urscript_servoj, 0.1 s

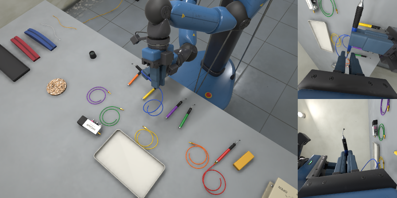R joints -48 15 56 -122 -58 34, 572 97 931, 97 1 25, 25 0 -97, 9. L joints -19 18 100 -28 -104 102, 575 156 946, 32 37 -87, -94 0 -34, 16. Torso joints 693. Camera 826 429 1518, -29 -38 -88, -76 65 -3
servoj([-0.8440, 0.2539, 0.9856, -2.1247, -1.0047, 0.5903]) # right
rq_move(231) # right
servoj([-0.3230, 0.3190, 1.7428, -0.4844, -1.8214, 1.7786]) # left
rq_move(211) # left
set_torso([0.693])

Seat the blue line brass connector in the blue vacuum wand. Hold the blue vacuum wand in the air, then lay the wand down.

servoj([-0.8439, 0.2535, 0.9859, -2.1239, -1.0061, 0.5897]) # right
rq_move(254) # right
servoj([-0.3195, 0.3170, 1.7473, -0.4864, -1.8225, 1.7746]) # left
rq_move(210) # left
